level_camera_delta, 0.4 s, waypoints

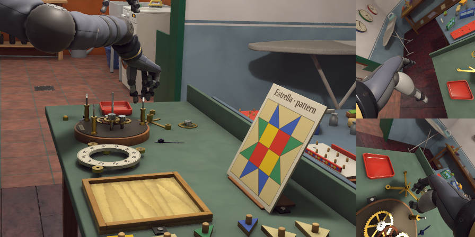R -88 341 1381, 3 100 1, 57 -2 82, 28, tips 15 26 124, 24 68 126, 6 69 126, -10 40 63, -22 40 56. L -175 120 1621, 0 100 0, -83 0 -56, 96, tips 15 12 123, 21 -106 124, 4 -106 125, -13 -107 122, -28 -104 102. Base. Camera 1230, 1 28 96, 100 -5 0

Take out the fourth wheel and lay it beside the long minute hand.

R469463439498429502500t500500500i500499500m500499500r500500503l501500503 L500500500 B500500500
